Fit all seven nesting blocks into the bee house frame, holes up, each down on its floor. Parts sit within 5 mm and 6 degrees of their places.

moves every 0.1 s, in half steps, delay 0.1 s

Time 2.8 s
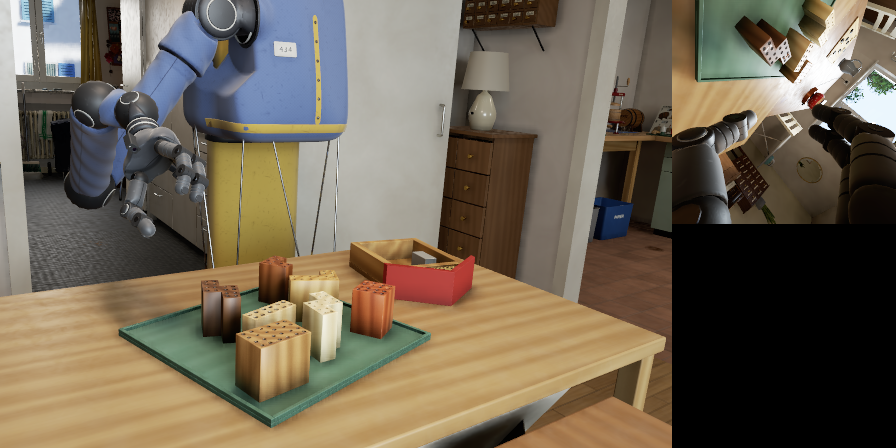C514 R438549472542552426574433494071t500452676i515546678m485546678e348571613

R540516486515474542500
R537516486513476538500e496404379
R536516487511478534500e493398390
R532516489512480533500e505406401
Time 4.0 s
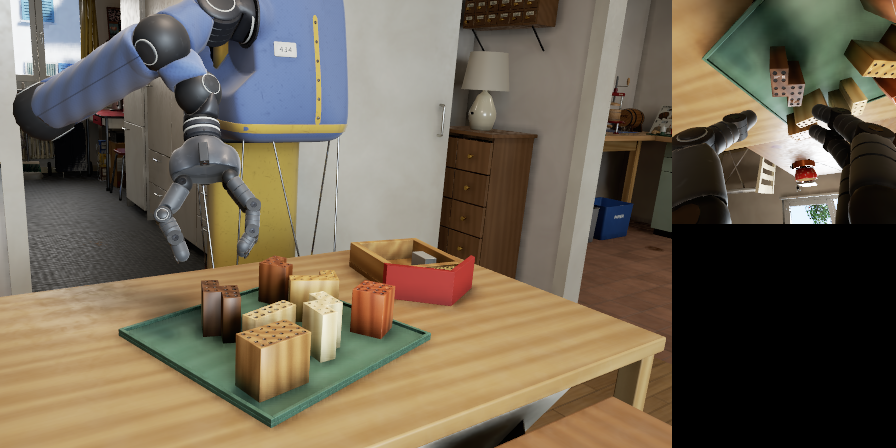C514 R457562465519587454597491522071t500452676i515546678m485546678e351521557

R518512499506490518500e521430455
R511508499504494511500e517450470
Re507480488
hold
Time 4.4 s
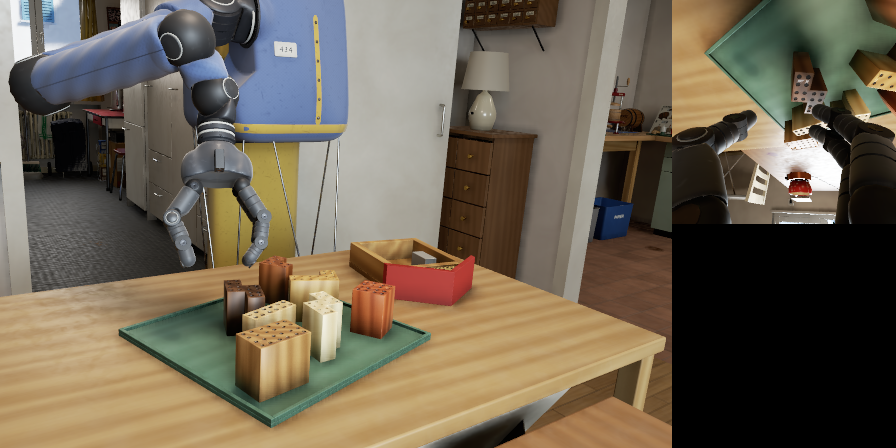C514 R459564464512590457596500527071t500452676i515546678m485546678e355507548

hold
R503498502500500500500
R503500502
R507500503t500499500i500502500m500502500e505490494
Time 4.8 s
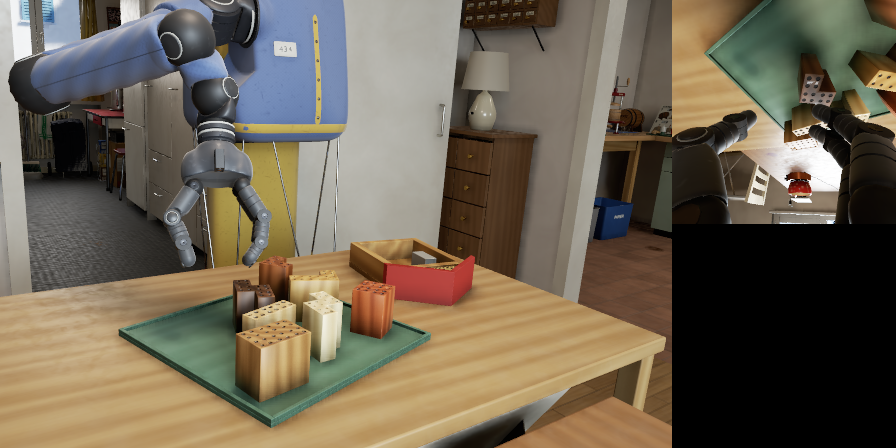C514 R459564464512590458596500527071t500452676i515546678m485546678e355507548

R525500507504504501500e517468478
R544500509507508501500e537448463
R549504509509510502500e548446459
R549514509510510503500e552458464
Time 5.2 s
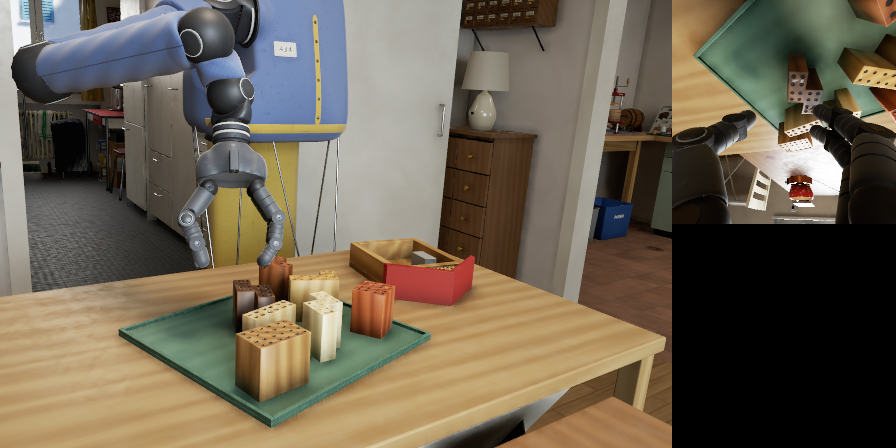C514 R467565466509592461597499522073t500451676i515548678m485548678e362498542

R541518507509510502500e548470472
R523510506e528480484
hold
hold
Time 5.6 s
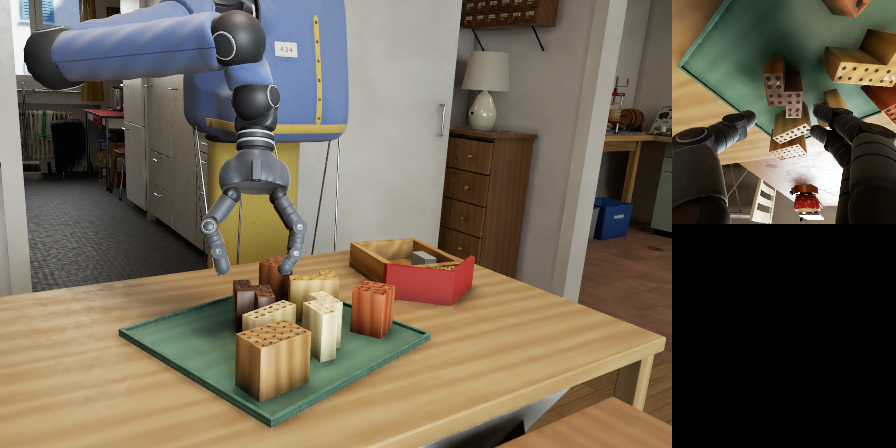C514 R472568466507593464598500518074t500451676i515548678m485548678e368494538

hold
hold
hold
R502500504
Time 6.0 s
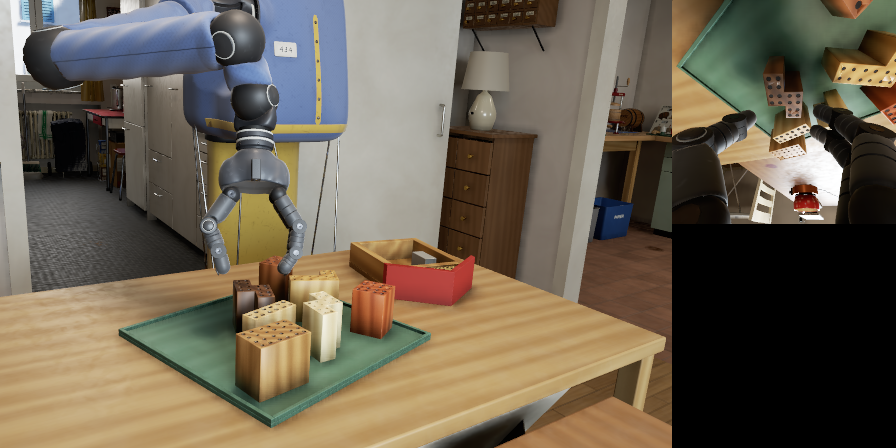C514 R472568466507593465598499518074t500451676i515548678m485548678e368494538

R502500507
hold
hold
hold
R499516502e498492499
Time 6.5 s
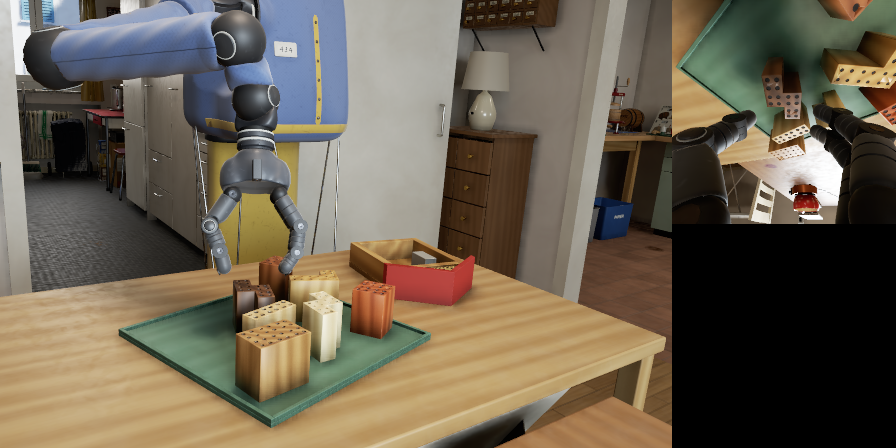C514 R473568467507593465598499518074t500451676i515548678m485548678e368494538

R499534502e494486498
R500542500e494484498
R500544500e497486498
R500538503e497494500
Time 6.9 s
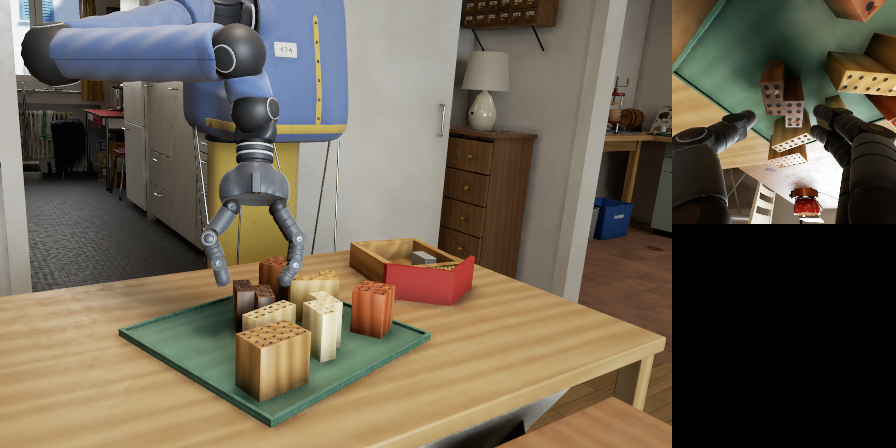C514 R472575466507593465598500518074t500451676i515548678m485548678e367491538

R499528504
R499514504
hold
hold
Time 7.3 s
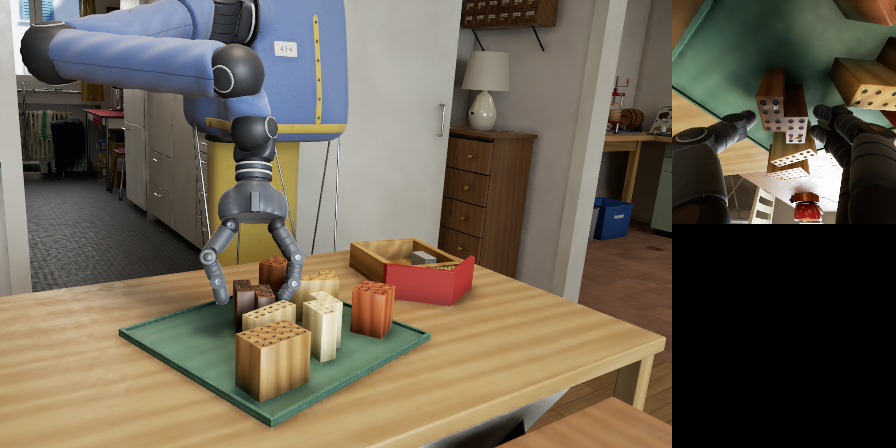C514 R472580467507593465598500518074t500451676i515548678m485548678e367492538

hold
R500500503500502500500
Rt500505500i500495500m500495500
R503500502500500500500
Rt500505500i500495500m500495500
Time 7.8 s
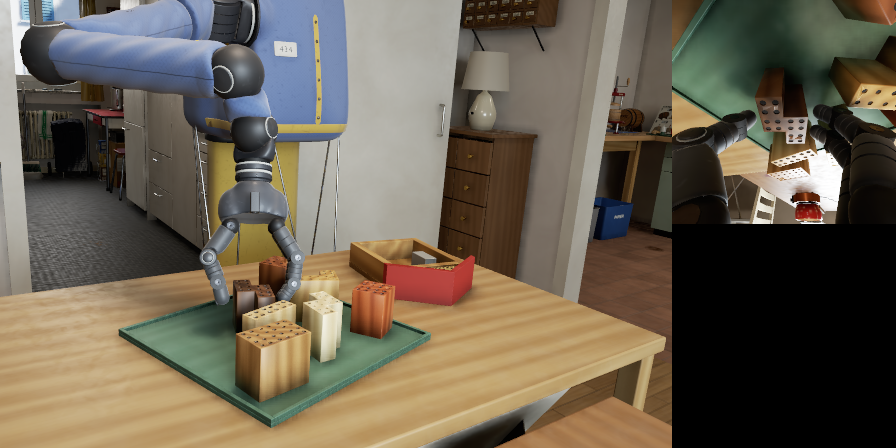C514 R472580467507593465599499517072t500452676i515547678m485547678e367492538

R500498503t500505500i500495500m500495500
Rt500505500i500495500m500495500
Rt500505500i500495500m500495500
Rt500505500i500495500m500495500
